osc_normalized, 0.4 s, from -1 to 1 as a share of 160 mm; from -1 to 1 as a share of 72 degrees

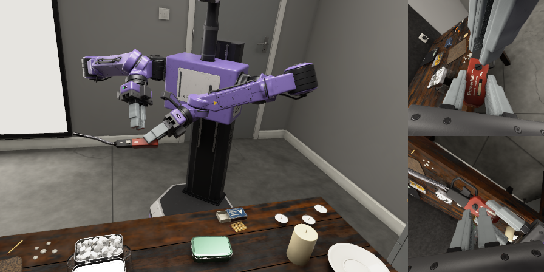R 559 11 198, 54 43 -72, -84 23 -49, 13. L 568 55 162, 85 -36 -38, -52 -49 -70, 33. Camera 1187 487 553, -83 -34 -43, -42 90 10

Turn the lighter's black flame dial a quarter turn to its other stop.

[0.062, 0.044, -0.074, -0.003, -0.006, 0.007, 0.73, 0.000, 0.000, 0.000, 0.000, 0.000, 0.000, 0.98]
